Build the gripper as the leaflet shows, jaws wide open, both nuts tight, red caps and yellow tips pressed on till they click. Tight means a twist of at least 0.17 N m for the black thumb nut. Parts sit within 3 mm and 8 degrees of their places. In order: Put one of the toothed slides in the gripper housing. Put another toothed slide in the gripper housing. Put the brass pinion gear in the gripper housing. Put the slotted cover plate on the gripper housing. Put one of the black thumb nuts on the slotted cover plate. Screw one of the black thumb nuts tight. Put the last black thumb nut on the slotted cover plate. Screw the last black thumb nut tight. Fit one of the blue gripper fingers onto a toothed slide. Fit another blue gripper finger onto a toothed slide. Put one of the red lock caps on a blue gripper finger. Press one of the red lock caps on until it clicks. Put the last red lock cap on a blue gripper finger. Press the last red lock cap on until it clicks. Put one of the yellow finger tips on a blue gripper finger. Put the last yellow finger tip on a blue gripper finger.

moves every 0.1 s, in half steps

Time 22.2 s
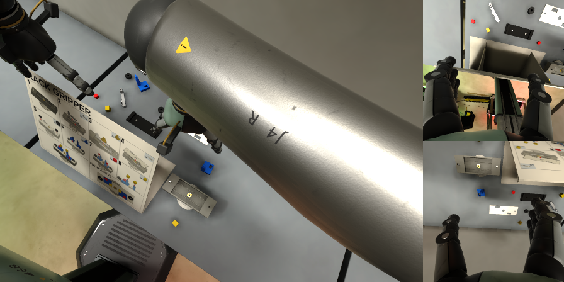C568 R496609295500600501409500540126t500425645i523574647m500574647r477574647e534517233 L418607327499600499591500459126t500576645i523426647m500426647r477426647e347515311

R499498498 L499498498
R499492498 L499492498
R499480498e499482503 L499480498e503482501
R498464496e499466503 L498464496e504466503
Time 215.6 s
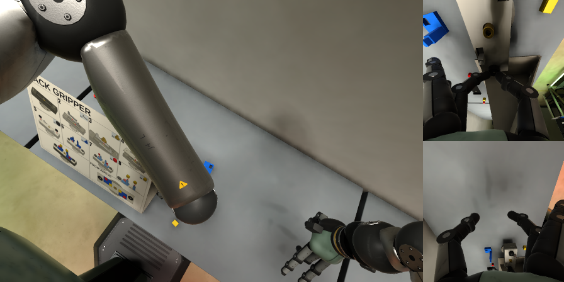C568 R576641238500600500447500415052t500465645i523603629m500534647r477603629e578549169 L483657275476594525429500429007t500512643i523407637m500487646r477412640e464537297

L496500495500530500500t500485493i500501501m500526486r500504502
Lt500485492i500504503m500527485r500501501
Lt500484492i500502501m500528484r500502501
Lt500483491m500529483
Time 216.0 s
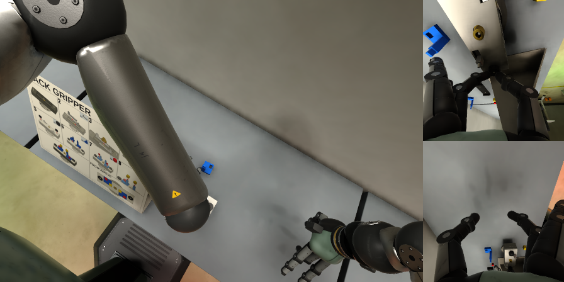C568 R576641238500600500447500415052t500465645i523603629m500534647r477603629e578549169 L483657275479594528421500439007t500512643i523410639m500487645r477415642e465536295

Lr500501500
L498496497t500488495i500494496m500522489r500494496
L498492497500498500500t500499499i500492494m500507497r500487491
L499490498499476498500t500507502i500486490m500496501r500485490
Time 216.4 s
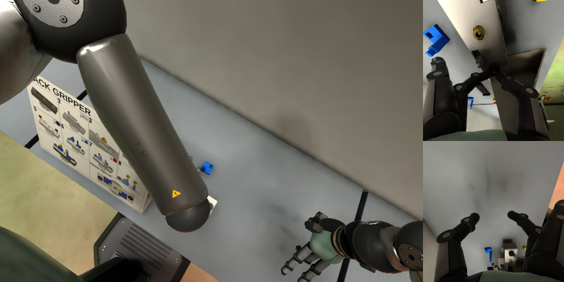C568 R576641238500600500447500415052t500465645i523603629m500534647r477603629e578549169 L483656275479594527421500439007t500512643i523410639m500487646r477411639e465536295

L500490500499446498500t500508502i500491493m500494501r500486490
L498496504500420500500i500492494
L499500508500402500500m500496501
L499502508497394500500i500496496
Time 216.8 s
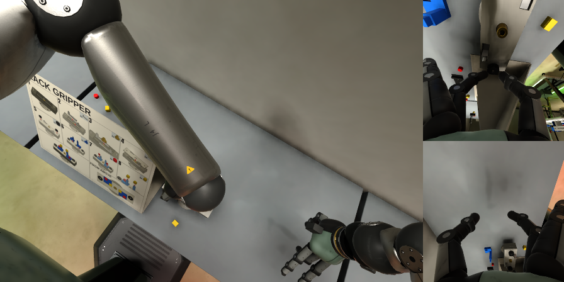C568 R576641238500600500447500415052t500465645i523603629m500534647r477603629e578549169 L483655275468594512465500406019t500519645i523401633m500482646r477398630e461541303

L498504507499396498500i500496497
L495506506500412500500
L495506504500434500500
L496502501499464498500
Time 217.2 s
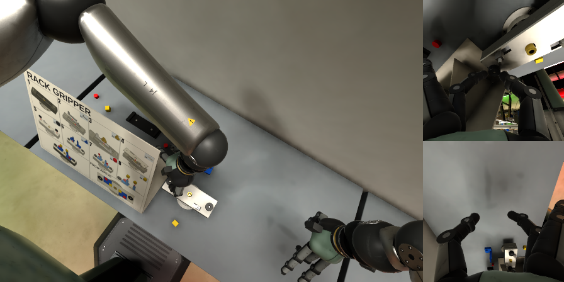C568 R576641238500600500447500415052t500465645i523603629m500534647r477603629e578549169 L483656276467594490530500405020t500520645i523398629m500482647r477398629e451549314

hold
hold
hold
L497500500t500498500m500502500
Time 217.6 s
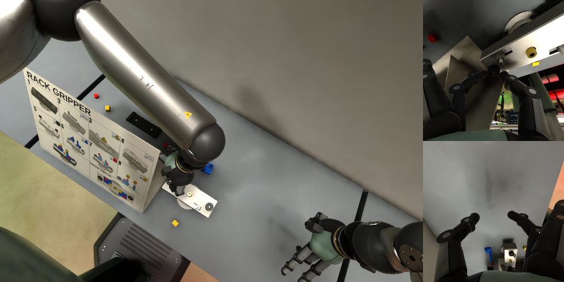C568 R576641238500600500447500415052t500465645i523603629m500534647r477603629e578549168 L483656276468594487535499406020t500520645i523398629m500482647r477398629e450549316

Lt500494500m500505500
Lm500505500
Lt500499500m500501500
Lt500495497i500502501m500509496r500501501
L497500500500502500500i500504503r500502502
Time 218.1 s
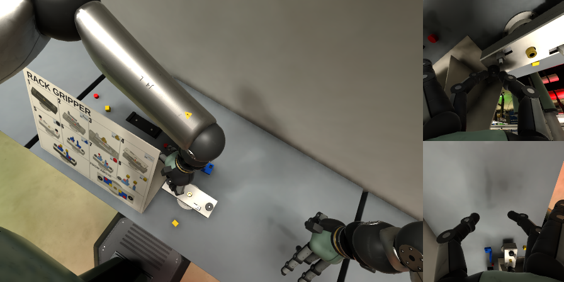C568 R576641238500600500447500415052t500465645i523603629m500534647r477603629e578549169 L483656276468594488535499406016t500518646i523398629m500483647r477398630e450549316

Lt500493498i500504504m500510497
L497500500500504500500t500494499m500508498r500503502
Lt500494499i500504503m500509497
L498502497500504500500i500501501m500510496r500502502
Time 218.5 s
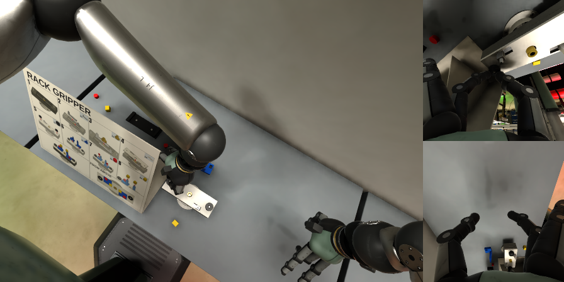C568 R576641238500600500447500415052t500465645i523603629m500534647r477603629e578549169 L483656276468594488533499405007t500513644i523403634m500488646r477402633e450549315

L498502497500508500500t500494498i500501501m500511496r500505504
L498502497500516500500i500502502m500513495r500506504
L498502497500530500500t500493497i500501501m500514494r500503502
L499502496500544500500m500515493r500503502
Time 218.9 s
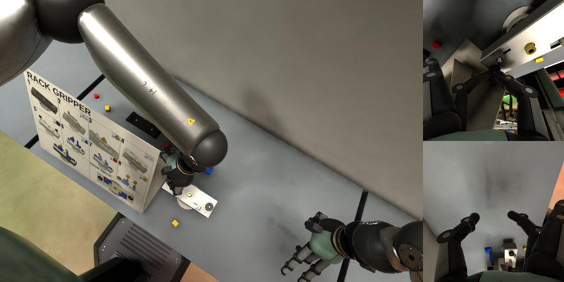C568 R576641238500600500447500415052t500465645i523603629m500534647r477603629e578549169 L483656276467594491524499403007t500512644i523404635m500487646r477407636e453547313

L498502494502552499500t500491496m500517492r500503502
L498502494502554499500i500501500m500518492
L498500494500554500500t500490495i500501501m500519491r500503502
L498500494500552500500t500489495i500501501m500520490r500503502
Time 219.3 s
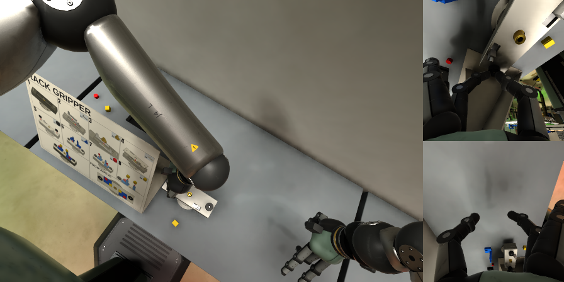C568 R576641238500600500447500415052t500465645i523603629m500534647r477603629e578549169 L483656276466594506481500402007t500512644i523405635m500487646r477409638e459543306

L496500495500552500500t500488495i500504503m500521490
L496500495500552500500t500487494i500502501m500523489r500503501
L496500495500554500500
L496500495500554500500t500486493i500502501m500525487r500502501
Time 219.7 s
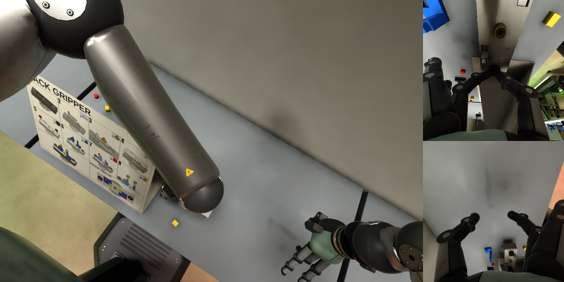C568 R576641238500600500447500415052t500465645i523603629m500534647r477603629e578549169 L483656275471594519445500417007t500512644i523407637m500487646r477413640e463539300

L496500495500552500500t500485493i500505503m500526486r500502501
L496500495500548500500t500484492i500506504m500527485r500502502
L496500495498530501500i500506503m500528485r500502502
Lt500483491i500505503m500529483r500502502
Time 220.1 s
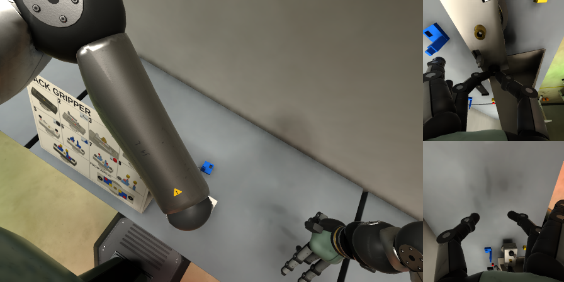C568 R576641238500600500447500415052t500465645i523603629m500534647r477603629e578549169 L483656275478594527421499438007t500512644i523413641m500488646r477415642e465536296

L498500497500502500500
Lt500481490i500504502m500531482r500502501
Li500503501r500501500
L498496497t500487494i500497498m500523488r500495497
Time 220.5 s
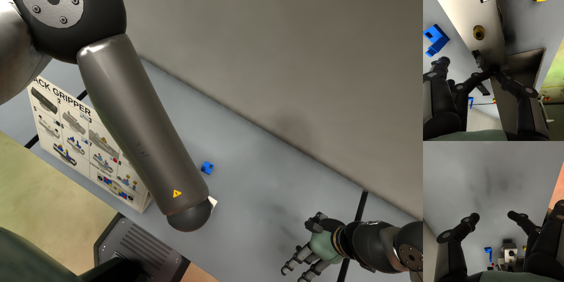C568 R576641238500600500447500415052t500465645i523603629m500534647r477603629e578549169 L483656275478594527421500439007t500512644i523418643m500488646r477417643e465536295

L498492497500496500500t500498498i500487492m500508496r500487492
L499490498500478500500t500507501i500482488m500496500r500485490
L500490500499454498500t500508501i500484489m500494500r500488491
L497494502499430498500t500508502i500491493m500492502r500491493
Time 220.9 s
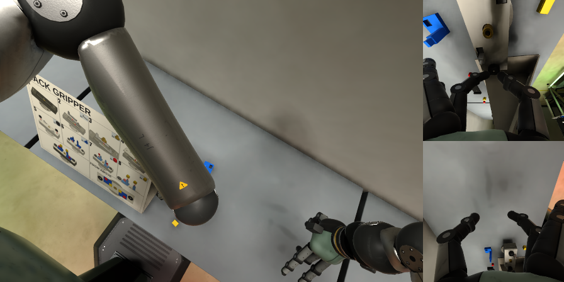C568 R576641238500600500447500415052t500465645i523603629m500534647r477603629e578549169 L483655275473594521437500422015t500517644i523400631m500484646r477401633e464537297

L498500507500412500500t500504501m500496501
L499502508500406500500
L498504507499408498500i500499499
L496506505499422498500
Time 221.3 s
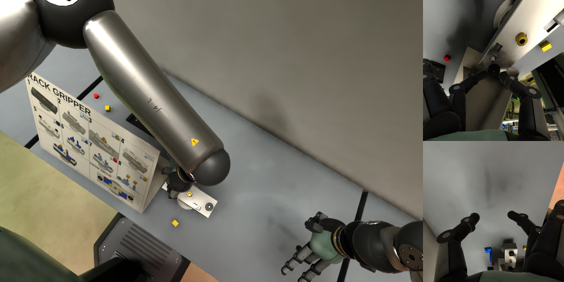C568 R576641238500600500447500415052t500465645i523603629m500534647r477603629e578549169 L483656276466594502494500400020t500520645i523398629m500482647r477398630e457544308

L495506504500442500500
L496502501502468499500
hold
L499498498500500500500
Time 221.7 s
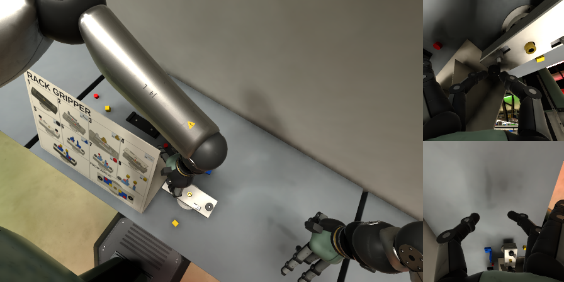C568 R576641238500600500447500415052t500465645i523603629m500534647r477603629e578549168 L483656276467594493521500402020t500520645i523397629m500482647r477398629e453548313

hold
L497500500500500500500
Lt500498500m500502500
Lt500495500m500505500
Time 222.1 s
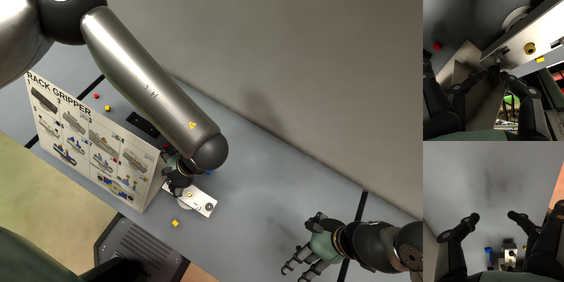C568 R576641238500600500447500415052t500465645i523603629m500534647r477603629e578549169 L483657276467594493522500402018t500519645i523397629m500483647r477398629e453548313

Lm500505500
L497498500t500501500m500505500
Lt500495498i500502502m500509497r500501501
Li500504504r500502502
Lt500493498i500505504m500508497r500503502
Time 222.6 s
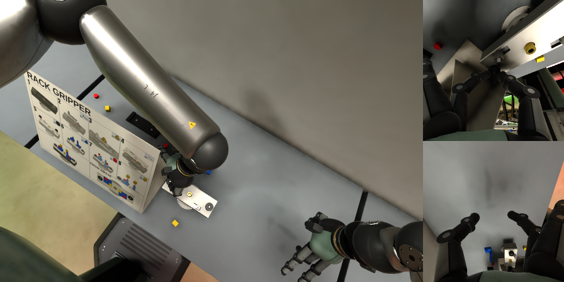C568 R576641238500600500447500415052t500465645i523603629m500534647r477603629e578549169 L483656276466594493521500402010t500516644i523399630m500488646r477398630e453548313

Lt500494498m500508497r500503502
L498500497500502500500t500495498i500502502m500509496r500503502
Lt500495499i500503503m500510496r500505504
Lt500495498i500504503m500512495
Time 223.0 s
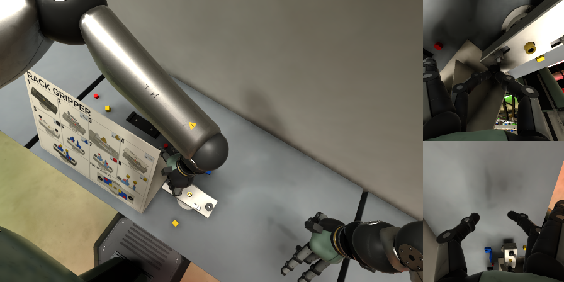C568 R576641238500600500447500415052t500465645i523603629m500534647r477603629e578549169 L483656276466594493521500402007t500513643i523402634m500488646r477403633e453547313

Lt500494498i500501501m500513495r500505504
Lt500493498m500514494
Lt500492497i500501500m500515493r500503502
L496500498499502498500i500501500m500517492r500503502
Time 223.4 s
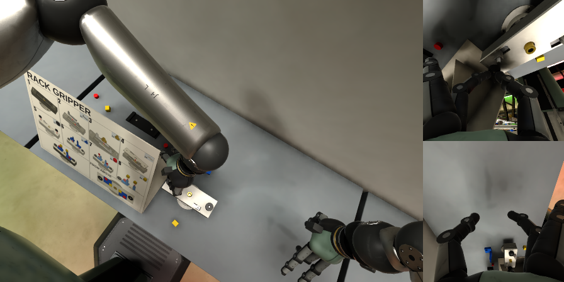C568 R576641238500600500447500415052t500465645i523603629m500534647r477603629e578549169 L483656276466594493521500402007t500512644i523404635m500488646r477408637e453547313

Lt500491496i500501501m500518492
L497500500500502500500t500490496i500505503m500519491r500502501
Lt500489495i500505504m500520490r500502501
L498500497500504500500i500503502m500521489r500502501
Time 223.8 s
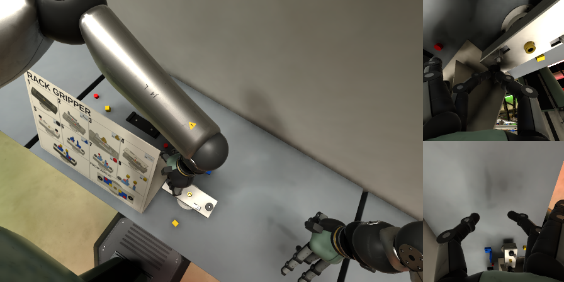C568 R576641238500600500447500415052t500465645i523603629m500534647r477603629e578549169 L483656276466594493520500402006t500512644i523409638m500488646r477411639e453547313

Lt500488494i500502501m500522488r500502501
L498500497500504500500t500487494i500501500m500524488r500502502
L498500497500506500500t500486493i500502501m500525487r500503502
Li500504502m500526486
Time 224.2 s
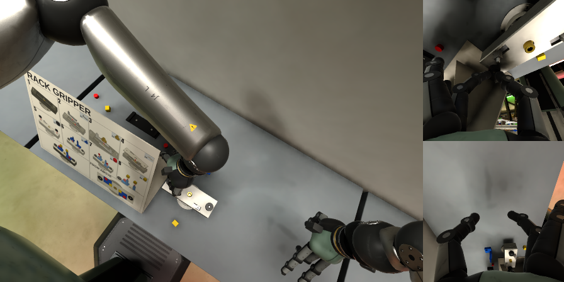C568 R576641238500600500447500415052t500465645i523603629m500534647r477603629e578549169 L483656276466594494517500402006t500512644i523411639m500488646r477412640e454547312

L496500498500504500500t500485492i500505503m500527485
Lt500484492m500528484r500502501
L496500498500504500500t500483491i500503502m500529483r500502501
L496500498499504498500
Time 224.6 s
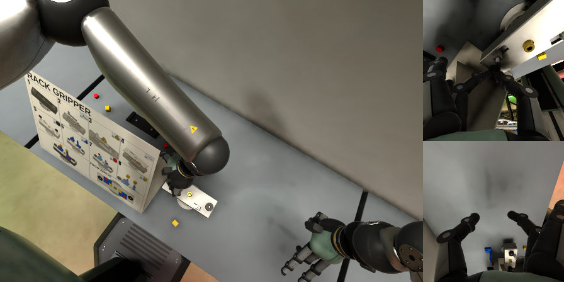C568 R576641238500600500447500415052t500465645i523603629m500534647r477603629e578549169 L483656276466594495515500401006t500512644i523415642m500488646r477415642e454547311

L496500498499506498500t500482490i500503501m500531481r500503501
L498500497500506500500
L498500497500508500500t500480490i500503501m500533480r500503501
L498500497500508500500t500480489m500534479r500502501
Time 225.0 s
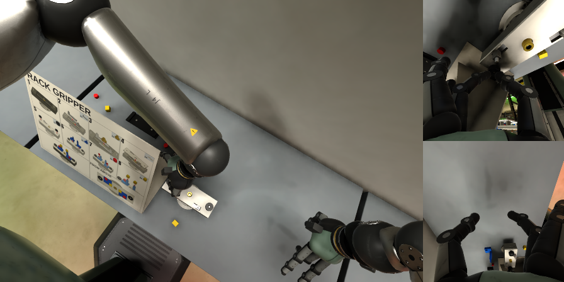C568 R576641238500600500447500415052t500465645i523603629m500534647r477603629e578549169 L483656276466594496511500401006t500512644i523419643m500488646r477419643e455546311

L497500500500506500500t500479489i500502501m500535478r500502501
L497500500500506500500
L498500497500508500500
L498500497499510498500t500479488i500502501r500502501
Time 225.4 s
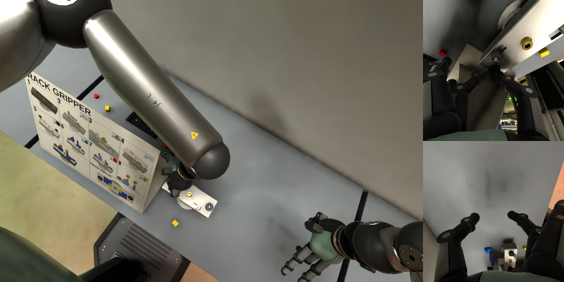C568 R576641238500600500447500415052t500465645i523603629m500534647r477603629e578549169 L483656276466594498507500400006t500512644i523420644m500488646r477420644e456546310

L498500497499512498500
L498500497500512500500
L498500497500510500500
L498500497500510500500
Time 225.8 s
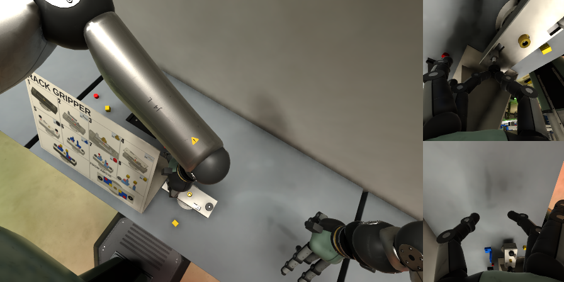C568 R576641238500600500447500415052t500465645i523603629m500534647r477603629e578549169 L483656276466594501499501400006t500512643i523422645m500488646r477422645e457545308

L498500497500510500500
L498500497499510498500
L498500497499512498500
L498500497498512501500
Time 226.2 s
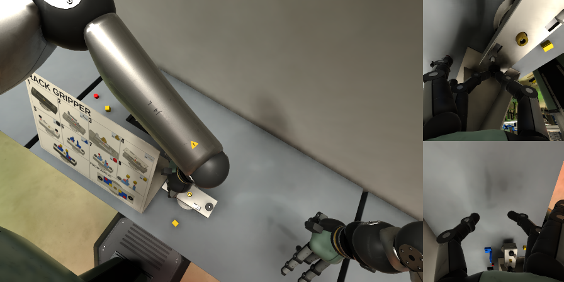C568 R576641238500600500447500415052t500465645i523603629m500534647r477603629e578549169 L483656276466594503492501400006t500512643i523422645m500488646r477422645e458544307

L498500497498510501500
L498500497500510500500
L498500497499512498500
L498500497499512498500
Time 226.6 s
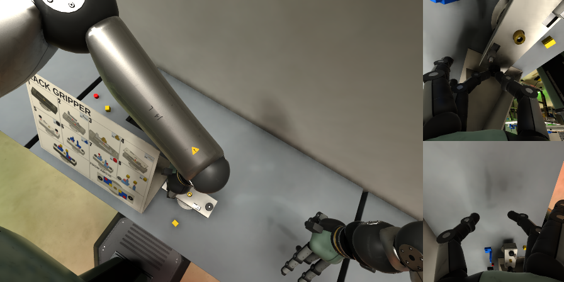C568 R576641238500600500447500415052t500465645i523603629m500534647r477603629e578549169 L483656276466594506484501401006t500512643i523422645m500488646r477422645e459544306

L498500497500510500500
L498500497500510500500
L497498500500500500500
hold
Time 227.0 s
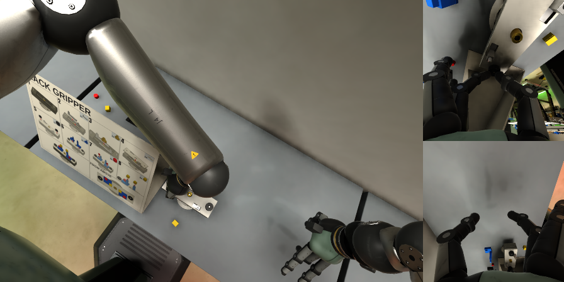C568 R576641238500600500447500415052t500465645i523603629m500534647r477603629e578549169 L483656276466594508480501402006t500512643i523422645m500488646r477422645e460543305

hold
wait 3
L499496498t500482490i500497499m500531481r500497499
L499494498t500494497i500488494m500516492r500488494
Lt500506501i500484491m500498499r500482489
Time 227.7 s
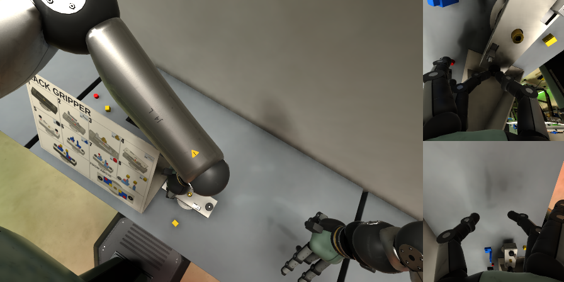C568 R576641238500600500447500415052t500465645i523603629m500534647r477603629e578549169 L483656276466594508481501402006t500512643i523418643m500488646r477418643e459543305

Lt500510501i500487492m500492500r500483489
Lt500511502i500487491m500491501r500487491
Lt500507501i500490492r500492493
L498496501t500502501m500498501
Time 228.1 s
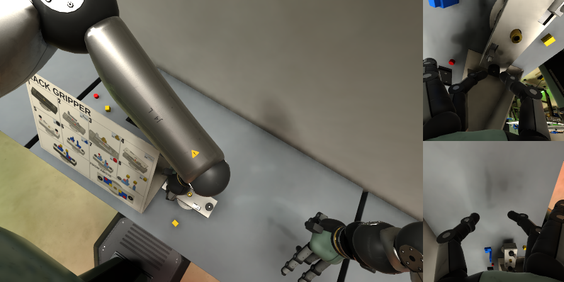C568 R576641238500600500447500415052t500465645i523603629m500534647r477603629e578549169 L483656275466594508481501402023t500521645i523401632m500480647r477399631e459543305

L501478512502498499500t500504500m500496500r500498498
L506464525500496497500t500506500m500494500r500496496
L517470557501490494500r500496496
L529482590503484490500
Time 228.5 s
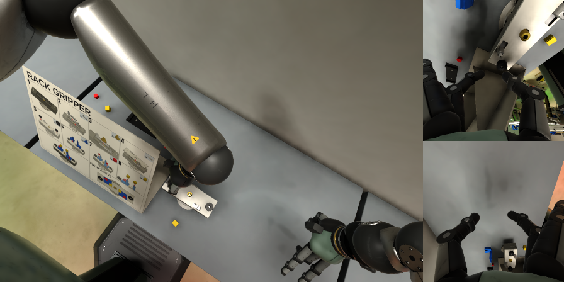C568 R576641238500600500447500415052t500465645i523603629m500534647r477603629e578549169 L486650282468595507485502401033t500526645i523398630m500475647r477401632e456539308

L532494608505482489500
L527500611505482489500
L513500612503480488500
L492500610503478488500
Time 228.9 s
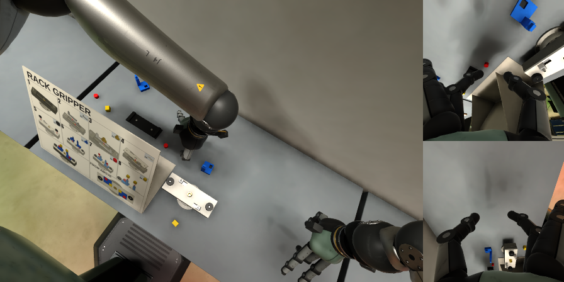C568 R576641238500600500447500415052t500465645i523603629m500534647r477603629e578549169 L492650306475597505499505400036t500527645i523398629m500474647r477401633e449538315

L469500610503478488500r500496496
L451500605503480488500
L436500599503480488500
L428500595502480489500
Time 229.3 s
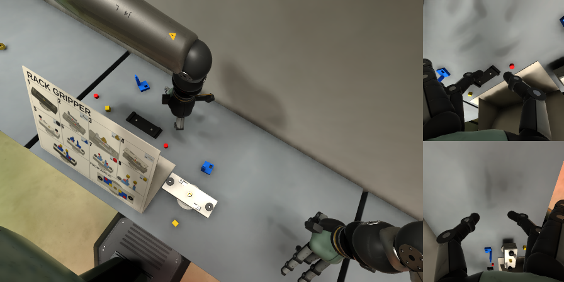C568 R576641238500600500447500415052t500465645i523603629m500534647r477603629e578549168 L484650327482598504514507401036t500528645i523398629m500474647r477402633e432537325

L425502590502480489500r500496496
L422502587502480489500
L419502586500482490500
L419500586500482490500
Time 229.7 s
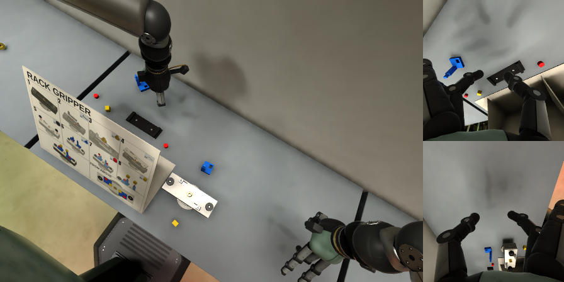C568 R576641238500600500447500415052t500465645i523603629m500534647r477603629e578549168 L468651347489599503529506405036t500528645i523398629m500474647r477402633e412537333

L421500588500480490500r500496496
L422502587500480490500
L424506583498482491500
L431512575498484491500e447532509
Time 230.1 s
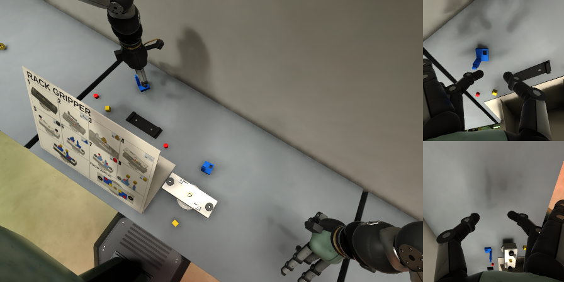C568 R576641238500600500447500415052t500465645i523603629m500534647r477603629e578549168 L450652368497600501545502411036t500528645i523398629m500474647r477402633e396539336

L452522550500490493500r500496496e470534507
L473528525500494497500r500494494e494530505
L492518506
Lr500496496
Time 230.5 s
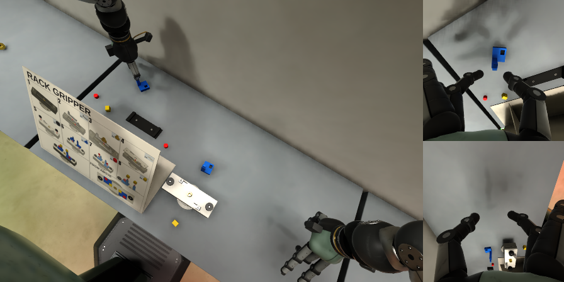C568 R576641238501600500447500415052t500465645i523603629m500534647r477603629e578549168 L443657375500600500549500413036t500528645i523398629m500474647r477401633e391545337

Lr500496496
hold
L497498500r500496496
hold
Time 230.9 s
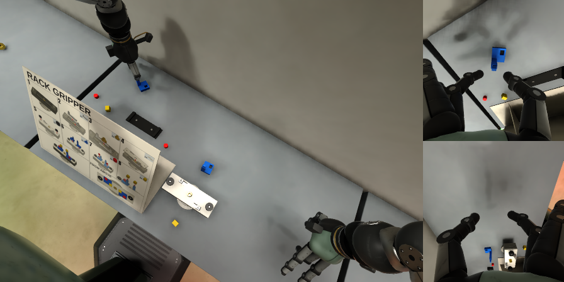C568 R576641238500600500447500415052t500465645i523603629m500534647r477603629e578549168 L443657375500600500549500413036t500528645i523398629m500474647r477402633e391545337

L499500498t500498500m500502500
L499510498t500495500m500506500
L500520497
L500526497t500495500m500506500
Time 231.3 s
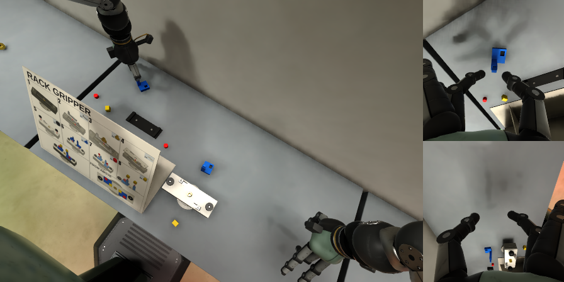C568 R576641238500600500447500415052t500465645i523603629m500534647r477603629e578549168 L443659375500600500549500413028t500524645i523398629m500478647r477402633e392546337

L500530500t500495500m500506500
L498528501t500495500m500506500
L499524498t500495500m500506500
L499516498t500495500m500506500
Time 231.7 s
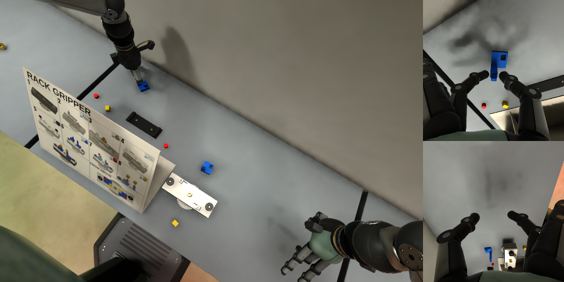C568 R576641238500600500447500415052t500465645i523603629m500534647r477603629e578549168 L444666375500600500549500413016t500519645i523398629m500485647r477402633e394550337

L498508497t500495500m500506500
L497502500t500495500m500506500
Lt500497499m500506498r500496496
Lt500492496i500504504m500514493r500498498
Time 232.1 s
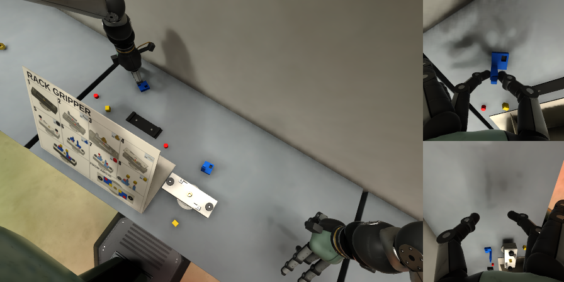C568 R576641238500600500447500415052t500465645i523603629m500534647r477603629e578549168 L444667375500600500549500413010t500516645i523398629m500488648r477402633e394551337

Lt500487494i500506505m500522488r500502501
Lt500486493i500506505m500522488r500504503
Lt500485494i500506505m500522489r500504503
Li500506505r500503502
